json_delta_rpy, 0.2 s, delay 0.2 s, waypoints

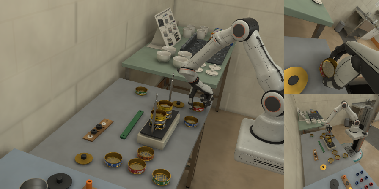R 451 -342 777, 0 0 -100, -71 -70 0, 73, tips 22 19 176, 34 113 178, 9 113 177, -14 58 85, -30 58 77. Base. Camera 223 1408 1688, 29 -84 -45, -93 -37 9

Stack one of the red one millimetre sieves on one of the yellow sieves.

{"arm": {"position": {"x": 5.8, "y": 11.7, "z": 40.7}, "rotation": {"roll": 0.0, "pitch": -0.1, "yaw": 0.1}, "grip": 0.43, "thumb": {"thumb_x": 0.9, "thumb_y": 18.6, "thumb_z": -2.0}, "index": {"index_x": -0.8, "index_y": -8.4, "index_z": -0.9}, "middle": {"middle_x": -0.1, "middle_y": -9.8, "middle_z": -2.0}, "ring": {"ring_x": -1.0, "ring_y": 1.0, "ring_z": -4.0}, "little": {"little_x": 0.0, "little_y": 1.0, "little_z": -3.0}}, "base": {"forward": -0.2, "left": -0.3, "turn_left": 0.0}}
